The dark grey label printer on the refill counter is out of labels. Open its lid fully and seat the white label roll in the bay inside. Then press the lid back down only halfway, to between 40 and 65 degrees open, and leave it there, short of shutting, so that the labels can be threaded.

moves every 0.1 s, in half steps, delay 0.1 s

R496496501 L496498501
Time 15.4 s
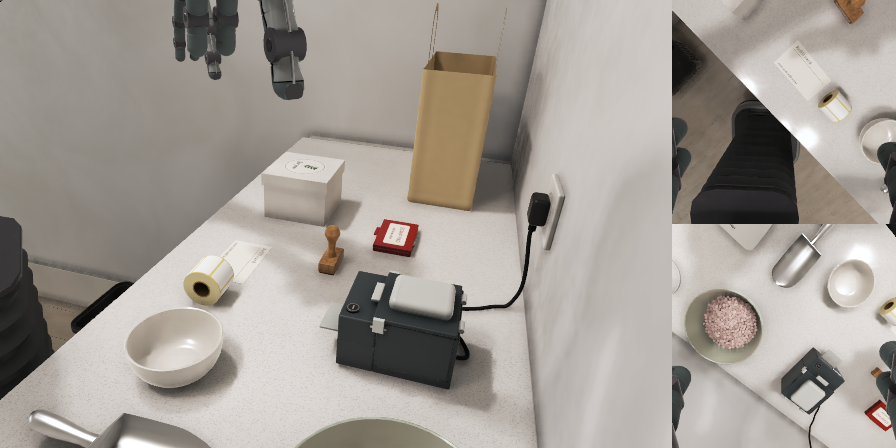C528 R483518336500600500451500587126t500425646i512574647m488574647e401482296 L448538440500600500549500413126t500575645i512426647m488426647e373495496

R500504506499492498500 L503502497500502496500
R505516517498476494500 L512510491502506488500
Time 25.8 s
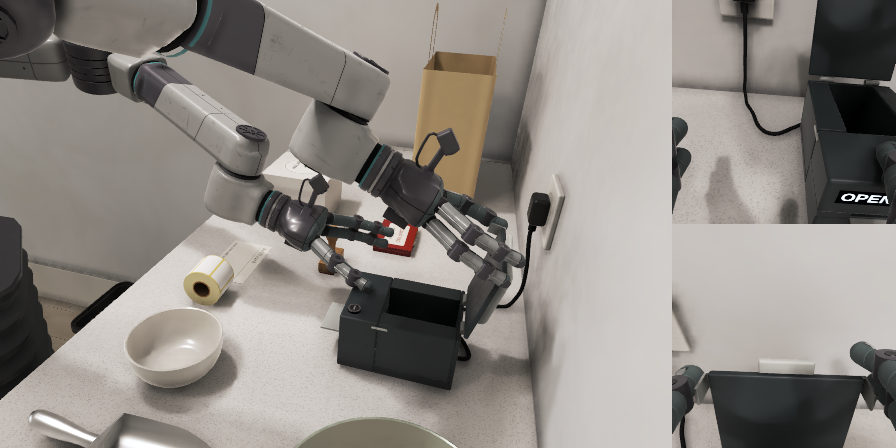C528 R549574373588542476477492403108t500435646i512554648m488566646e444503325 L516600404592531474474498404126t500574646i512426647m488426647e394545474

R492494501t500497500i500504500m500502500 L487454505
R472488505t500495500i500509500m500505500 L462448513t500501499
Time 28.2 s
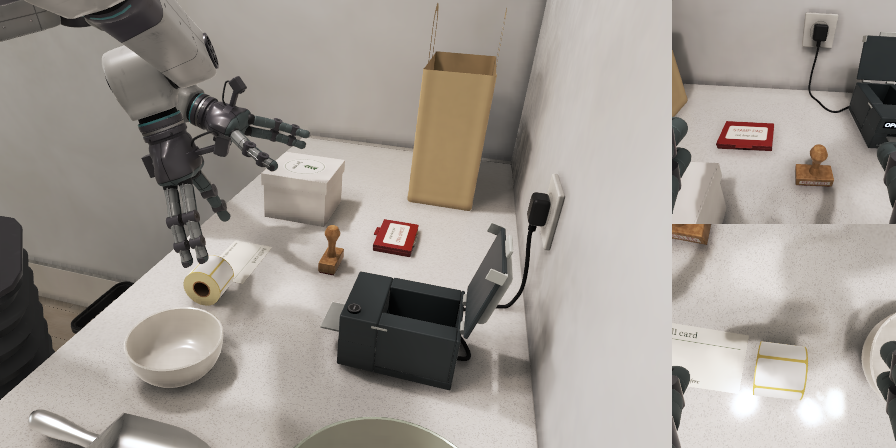C528 R455594408533594491494492400126t500424646i512574647m488574647e442497329 L479577454592531475473500404126t500575646i512426647m488426647e361524529

hold
R498512501t500503500i500497500m500497500e513520501
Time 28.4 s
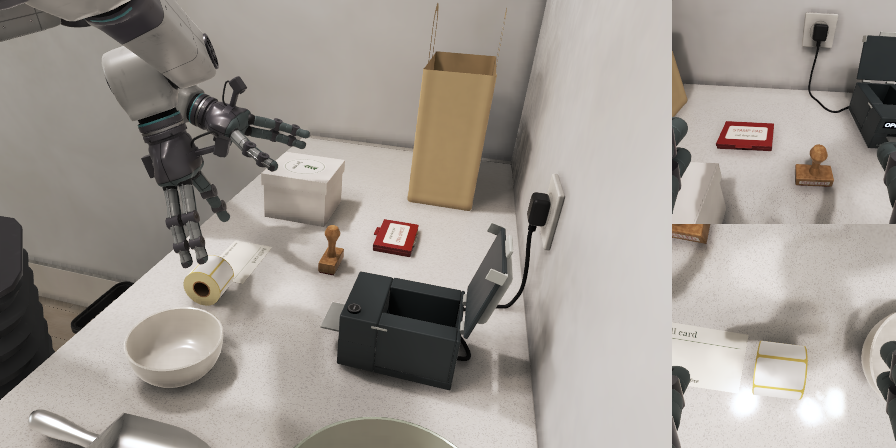C528 R455594408533594491494492400126t500424646i512574647m488574647e442497329 L479577454592531475473500404126t500575646i512426647m488426647e361524529

R498526501t500509500i500491500m500492500e521534504
R497534499t500512500i500489500m500489500e520532507
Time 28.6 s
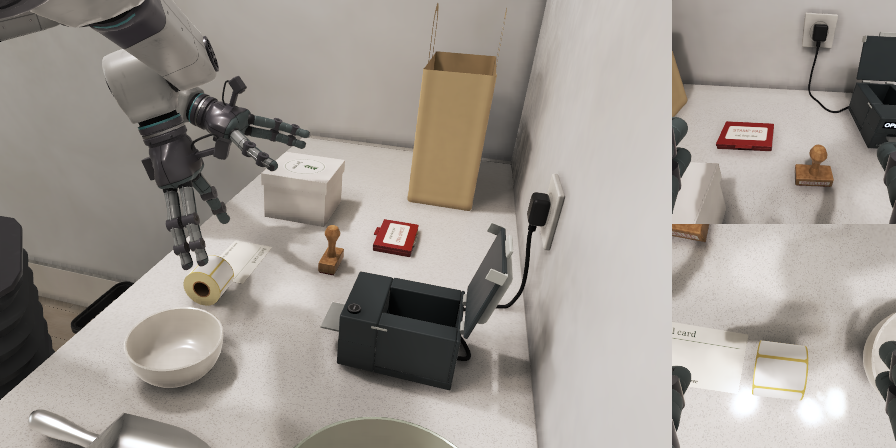C528 R455596408533594491494492400126t500426646i512572647m488572647e443498329 L479577454592531475473500404126t500575646i512426647m488426647e361524529

R498532501500500500500t500511499i500490499m500489499
R497528499t500508499i500490499m500490499
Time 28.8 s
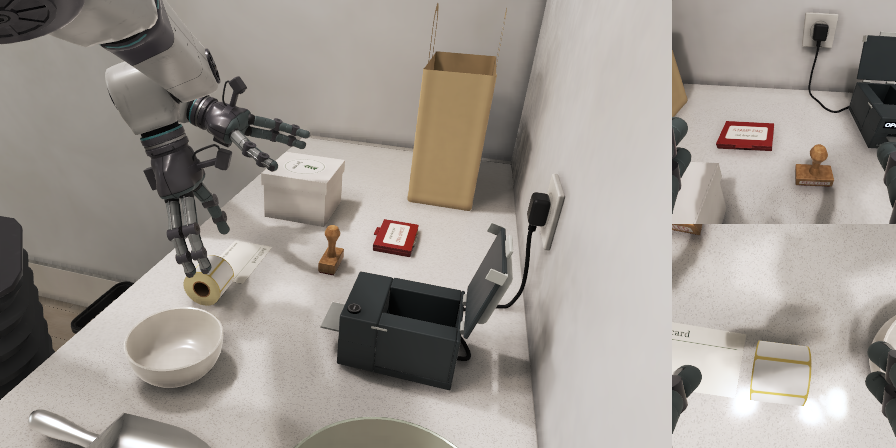C528 R455599407533594491494492400112t500435646i512564647m488564647e445502329 L479577454592531475473500404126t500575646i512426647m488426647e361524529

R498524501t500507500i500490500m500489500
R496522500t500506500i500489500m500488500
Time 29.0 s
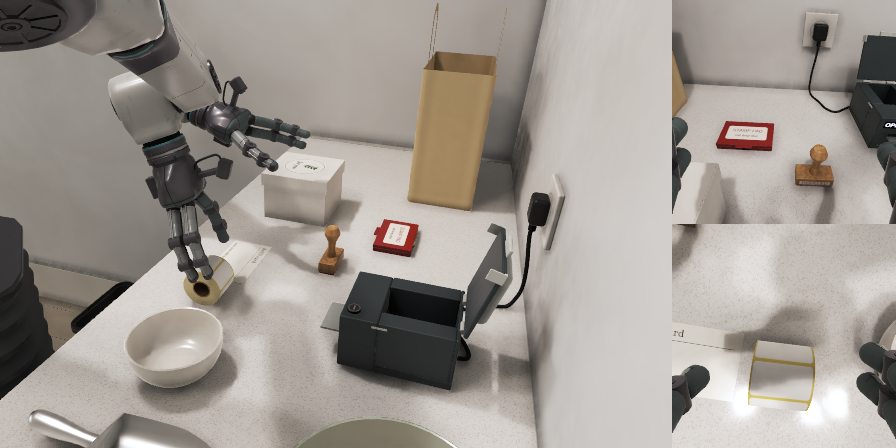C528 R455602408533594491494492400101t500440645i512558647m488558646e446503330 L479577454592531475473500404126t500575646i512426647m488426647e361524529

R496520500t500506500i500488500m500488500
R497512499t500507500i500489500m500488500
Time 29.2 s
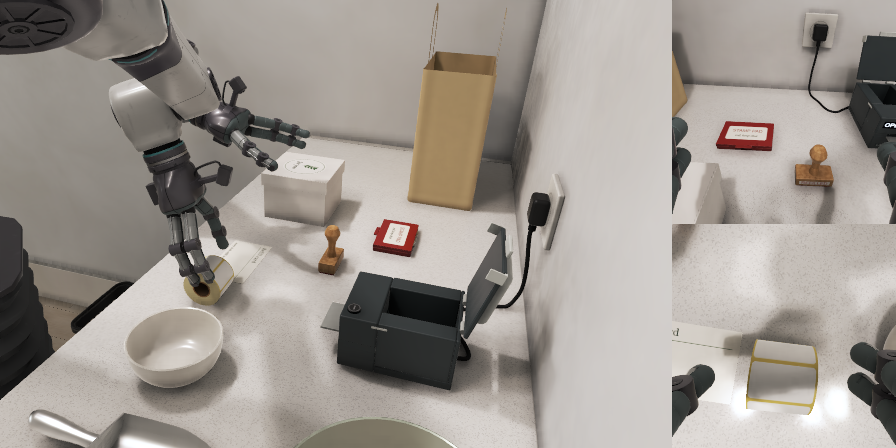C528 R455605408533594491494492400091t500443646i512552647m488551647e447504332 L479577454592531475473500404126t500575646i512426647m488426647e361524529

Rt500507500i500489500m500488500
R498496501t500508500i500488500m500488500
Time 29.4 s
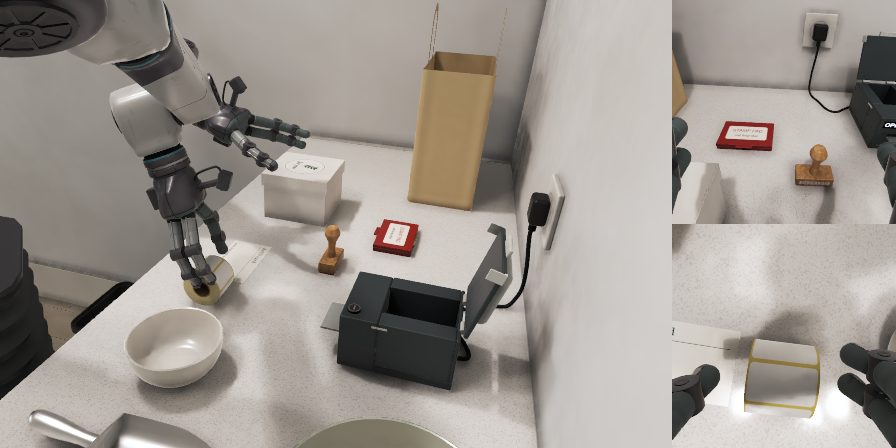C528 R455606407533594491494492400080t500447646i512545647m488544647e447504332 L479577454592531475473500404126t500575646i512426647m488426647e361524529

Rt500509500i500488500m500488500
Rt500509500i500488500m500489500
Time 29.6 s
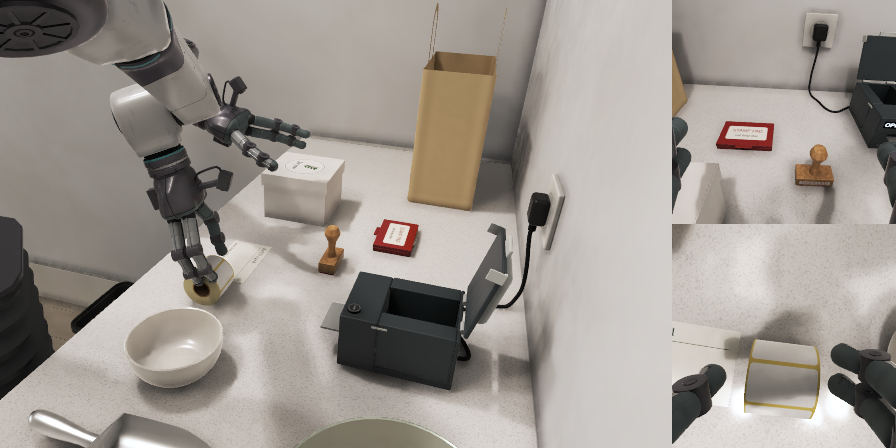C528 R455606408533594491494492400069t500452646i512538647m488537647e447504332 L479577454592531475473500404126t500575646i512426647m488426647e361524529

Rt500509500i500495500m500495500
Rt500510500i500495500m500499500
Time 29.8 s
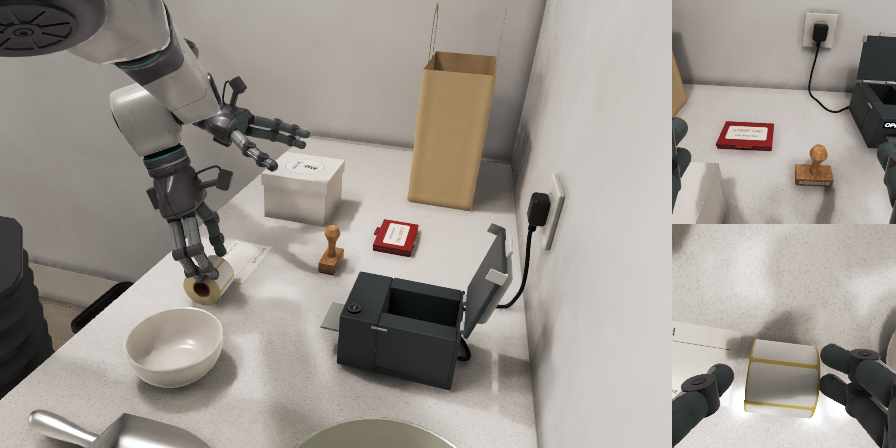C528 R455606408533594491494492400057t500457646i512532647m488531647e447504332 L479577454592531475473500404126t500575646i512426647m488426647e361524529

Rt500512500
Rt500501500i500497500m500497500
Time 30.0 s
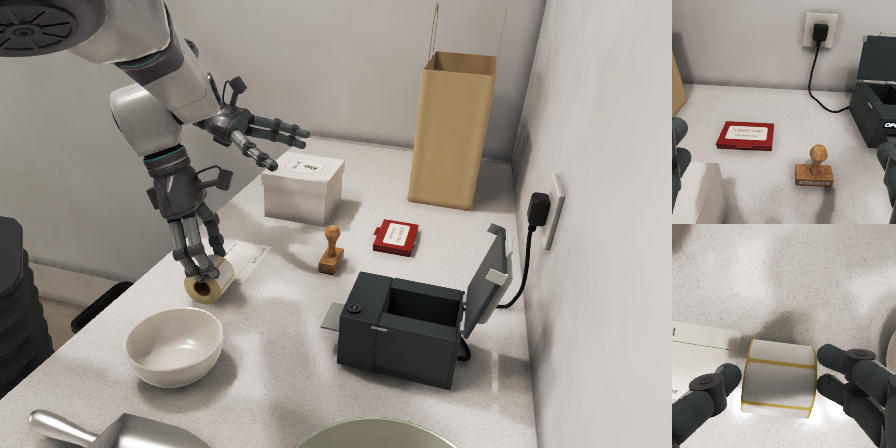C528 R455606408533594491494492400050t500463646i512530647m488531647e447504332 L479577454592531475473500404126t500575646i512426647m488426647e361524529

Rt500504499i500494499m500492499
Rt500507498i500491498m500487498
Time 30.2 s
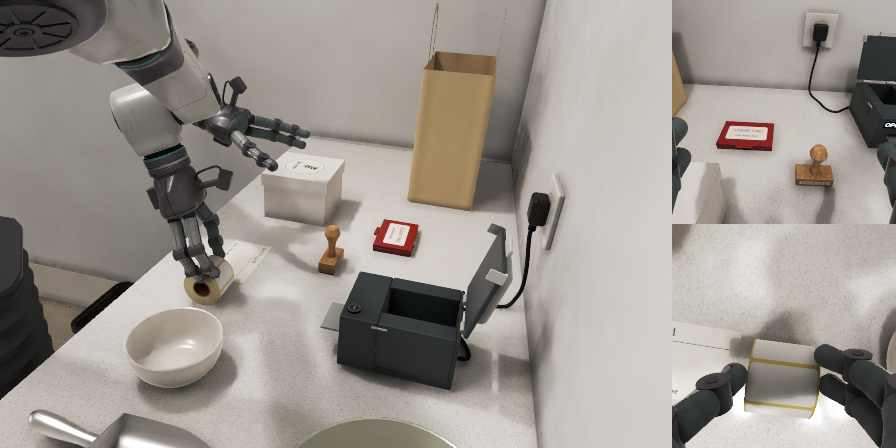C528 R455606408533594491494492400048t500465646i512528647m488531647e447504332 L479577454592531475473500404126t500575646i512426647m488426647e361524529

Rt500512497i500490497m500487497
R497494499t500514497i500491498m500486497
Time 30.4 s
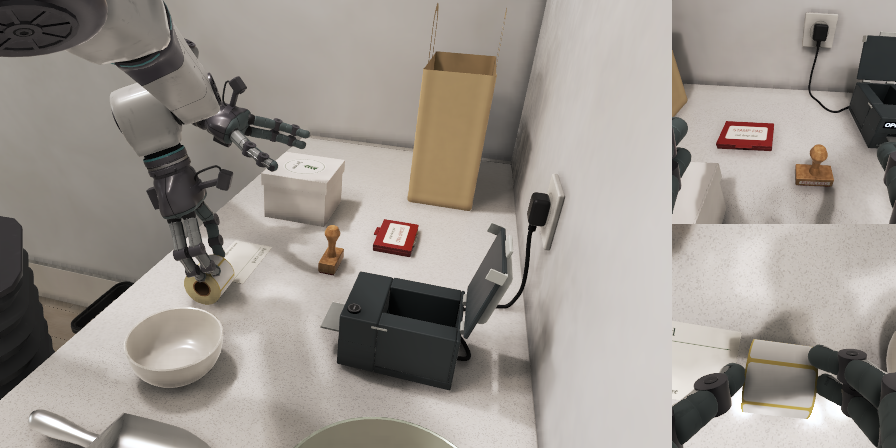C528 R455606408533594491494492400044t500465645i512523646m488529647e447504332 L479577454592531475473500404126t500575646i512426647m488426647e361524529

R499474498i500494499
R502448499499502498500m500485497
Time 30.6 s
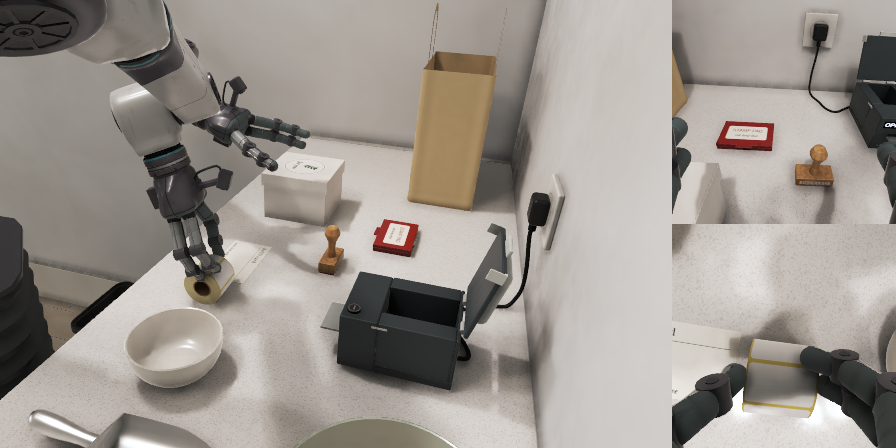C528 R455606407533594491494492400040t500467645i512518644m488529647e447504332 L479577454592531475473500404126t500575646i512426647m488426647e361524529

R504422499t500511498i500498500m500484496
R506406498499502496500t500509498i500500501m500485497e479480470
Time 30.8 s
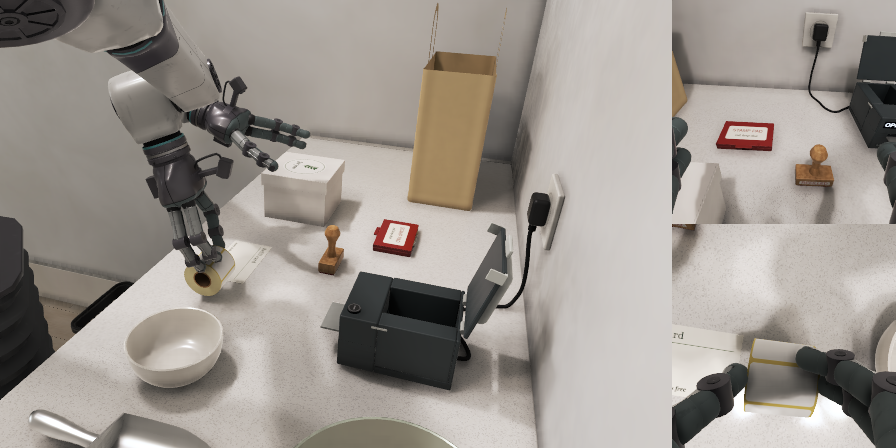C528 R456600407533594490493492401039t500467645i512516644m488530647e446502331 L479577454592531474473500404126t500575646i512426647m488426647e361524529

R511400496t500507499i500502501m500487497
R520406492499500496500t500506499i500503501m500488498
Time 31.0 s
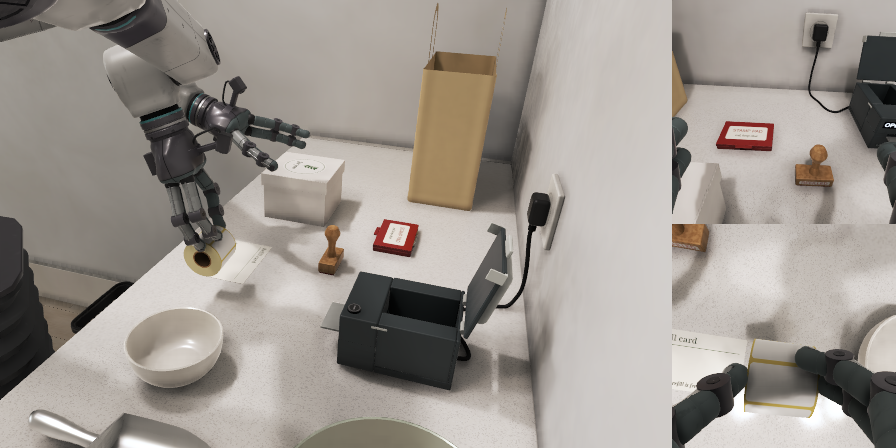C528 R456590407535593490493492401039t500467645i512516645m488530647e443500327 L479577454592531474473500404126t500575646i512426647m488426647e361524529

R545424482498502494500t500504500i500504501m500489498
R569444473498502494500t500504500m500490498
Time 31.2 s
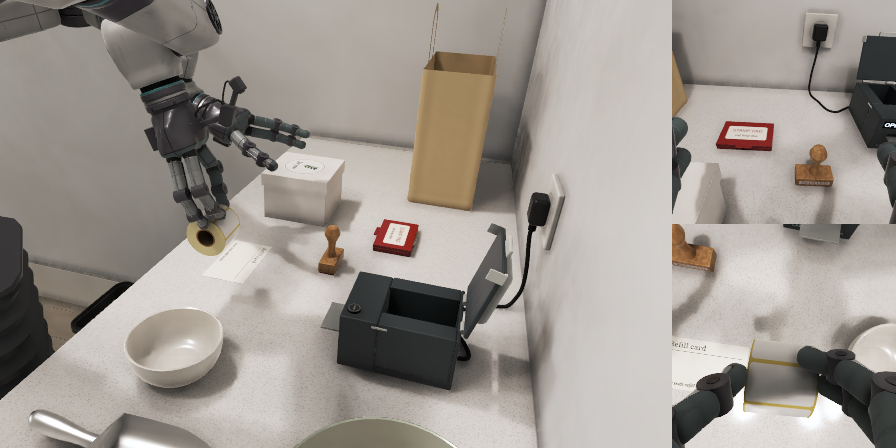C528 R459581406536593490493492401040t500467645i512517645m488530647e441498323 L479577454592531475473500404126t500575646i512426647m488426647e361524529

R587470463498502494500t500504499i500503500
R596486460498502494500t500505499e502524471
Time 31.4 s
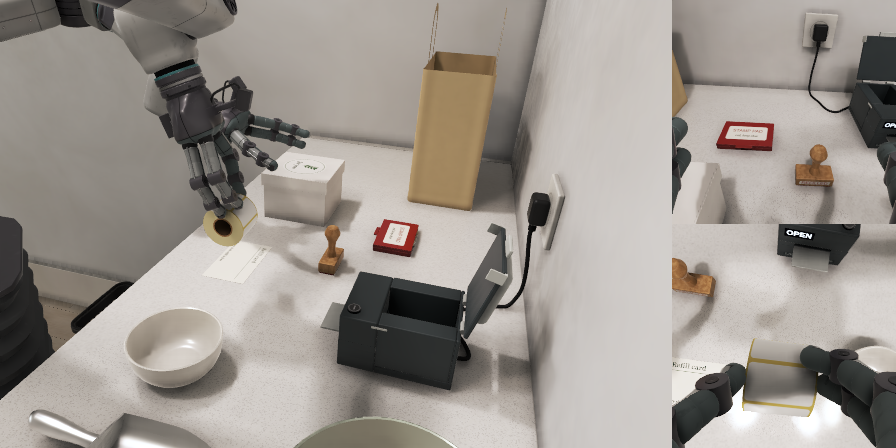C528 R467576403537592489492491401042t500465646i512519646m488529647e439498320 L479577454592531475473500404126t500575646i512426647m488426647e361524529

R598496459497502493500t500507499i500500499m500490498
R597498461497502493500t500510498i500497499m500488497
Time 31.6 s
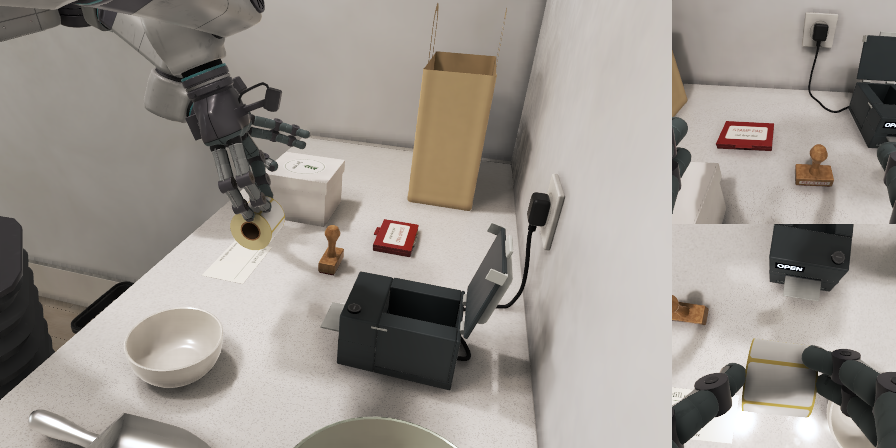C528 R478576399538592488491491401042t500465646i512521645m488529647e439500316 L479577454592531475473500404126t500575646i512426647m488426647e361524529

R595496462497502493500t500513497i500495499m500485496
R595496462497502493500t500513497i500495499
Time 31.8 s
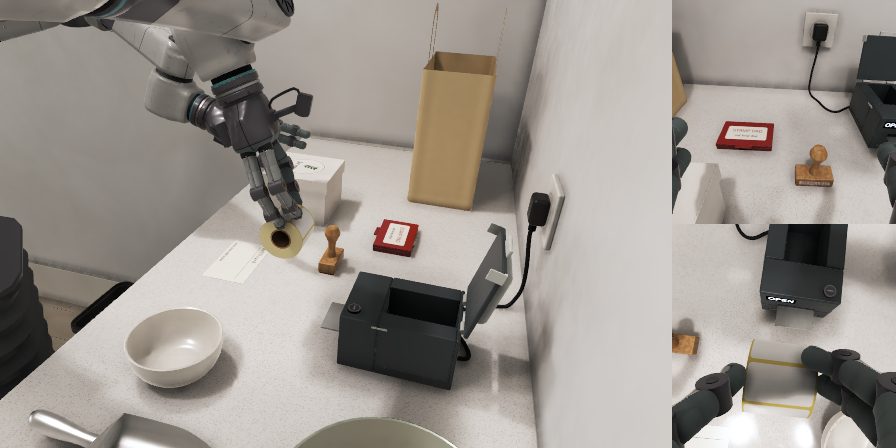C528 R489576394541590487490490401041t500466646i512519645m488529647e439502314 L479577454592531475473500404126t500575646i512426647m488426647e361524529

R595496462500502494500m500484496
R596496460500502494500t500510498i500499500m500486497e511520500
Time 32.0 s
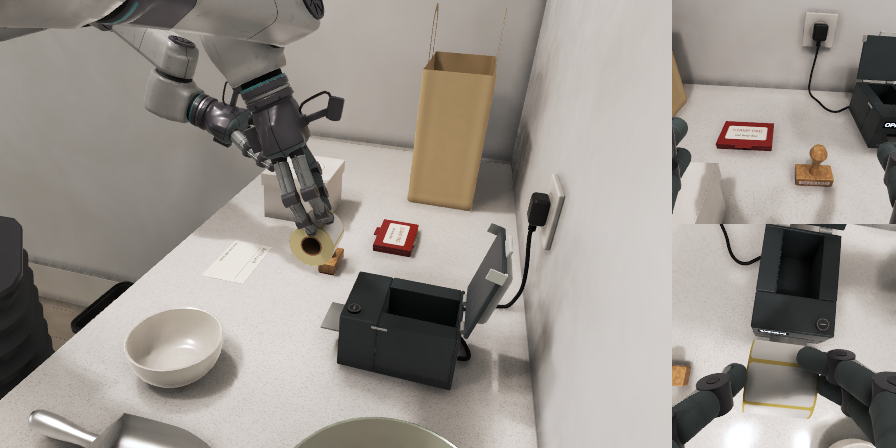C528 R499576391542589486489489401039t500467645i512516644m488529647e439503314 L479577454592531475473500404126t500575646i512426647m488426647e361524529

R596496460499502492500t500508499i500502501m500487497e513518506
R596498460497502493500t500506499i500503501m500488497e514512514
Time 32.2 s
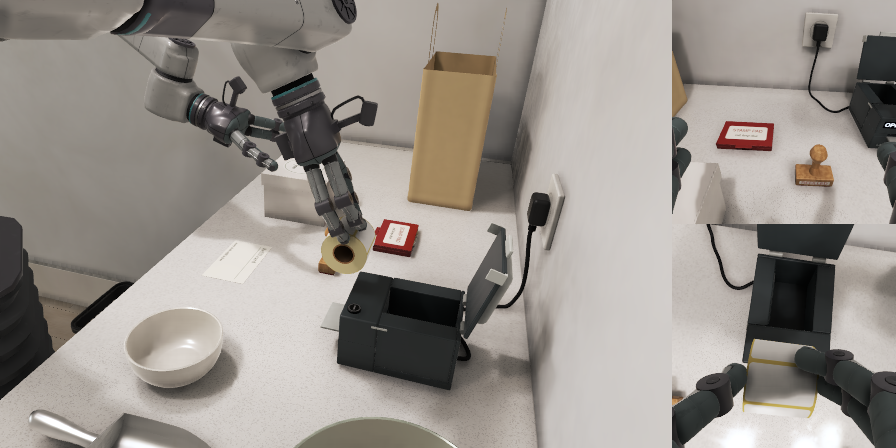C528 R509576386544589485488490401039t500467645i512516644m488529647e440505313 L479577454592531475473500404126t500575646i512426647m488426647e361524529

R589502464498500494500t500505499i500504501m500489497e516512519
R576510470498500494500m500490498e518516519
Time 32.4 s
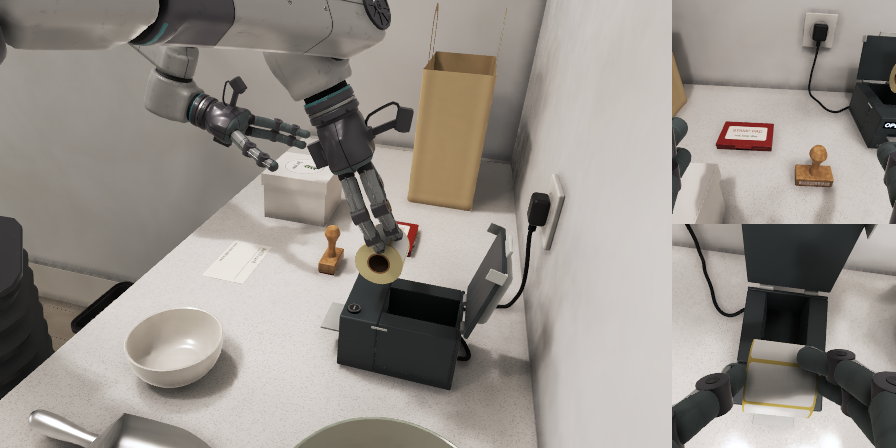C528 R519576382545588484487489401040t500466645i512517645m488529647e441506314 L479577454592531475473500404126t500575646i512426647m488426647e361524529

R556518478
R533520487t500510498i500498499m500487497
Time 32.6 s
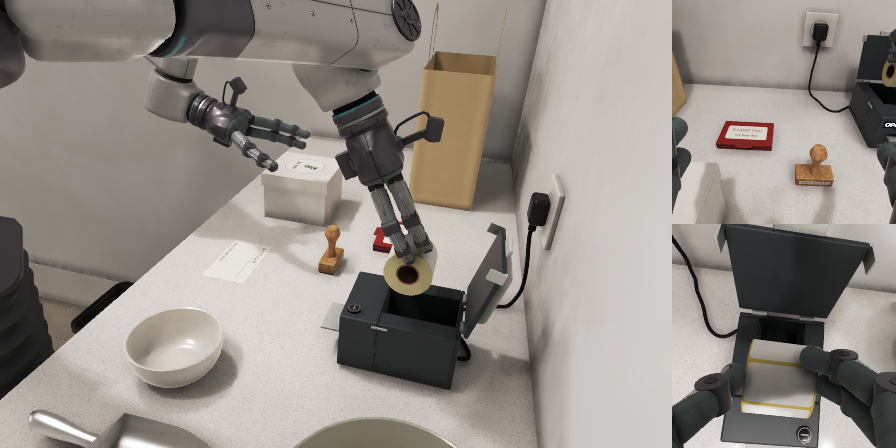C528 R527578379547587484487488402042t500465645i512519645m488529647e443508315 L479577454592531475473500404126t500575646i512426647m488426647e360524530

R514514492t500512498i500496499m500485497
Rt500513498m500485496
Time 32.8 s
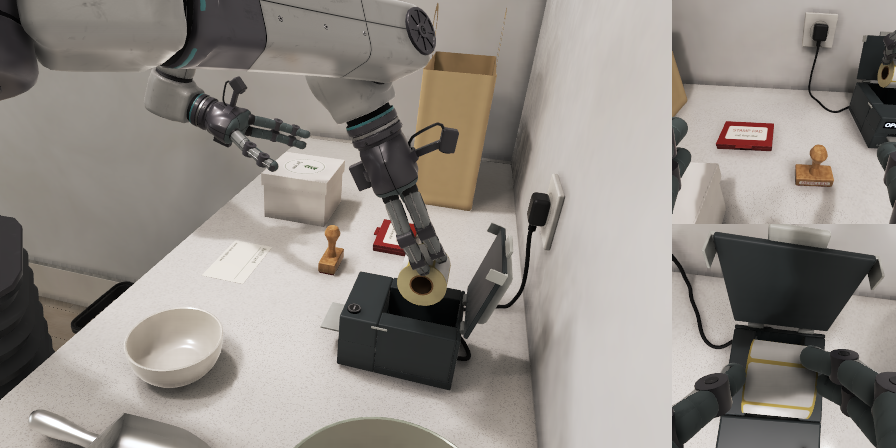C528 R531580378547587484487488402041t500466645i512518645m488529647e444509316 L479577454592531475473500404126t500575646i512426647m488426647e360524530

R496496501t500512498
Rt500509498i500500501m500486496
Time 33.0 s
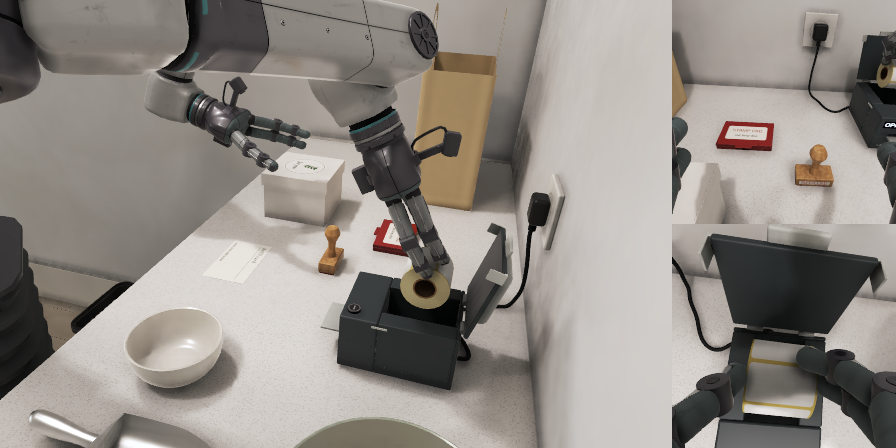C528 R531581378547587484487489402039t500467645i512516644m488529647e444510316 L479577454592531475473500404126t500575646i512426647m488426647e360524530

Rt500506499i500502501m500487497
Rt500504499i500504501m500489497
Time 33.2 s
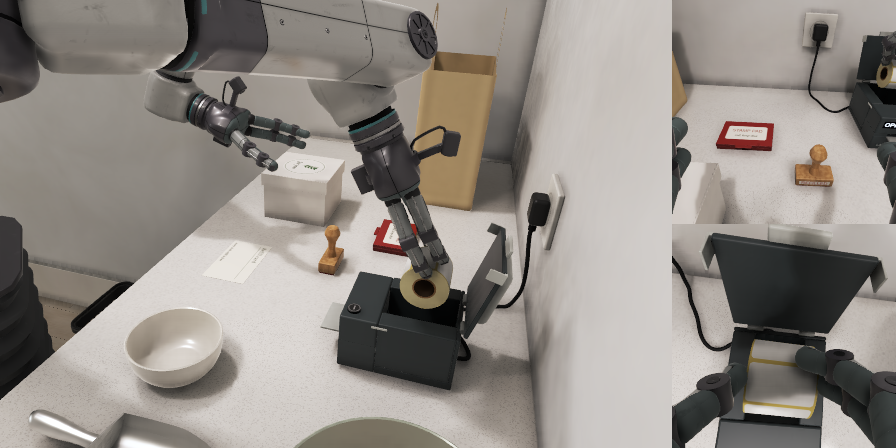C528 R531581378547587484487489402039t500467645i512516645m488530647e444510317 L479577454592531475473500404126t500575646i512426647m488426647e360524530

Rt500503500i500504501m500490498
R494494502i500504501
